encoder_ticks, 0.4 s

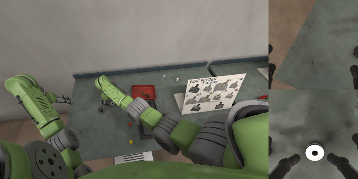R joints -38 30 22 31 149 100 -113, 509 132 34, 0 0 -100, 49 -87 0, 126, tips 18 -75 146, 18 71 147, -18 31 147, -18 -31 147. L joints 34 -20 81 51 120 148 -155, 419 423 205, 0 0 -100, 49 -87 0, 126, tips 18 74 147, 18 -74 147, -18 -74 147, -18 74 147. Torso joints 843. Base. Head -8 58. Camera 102 -7 825, 52 -8 -85, -14 -99 0
1621,2394,2299,2395,3747,3185,764,126,18,-75,146,18,71,147,-18,31,147,-18,-31,147,2431,1825,2975,2628,3412,3731,289,126,18,74,147,18,-74,147,-18,-74,147,-18,74,147,843,0,0,2048,1956,2708

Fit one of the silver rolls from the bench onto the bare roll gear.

1624,2391,2293,2396,3752,3175,766,126,18,-75,146,18,72,147,-18,31,147,-18,-31,146,2431,1825,2975,2628,3412,3731,289,126,18,74,147,18,-74,147,-18,-74,147,-18,74,147,843,0,0,2048,1955,2706
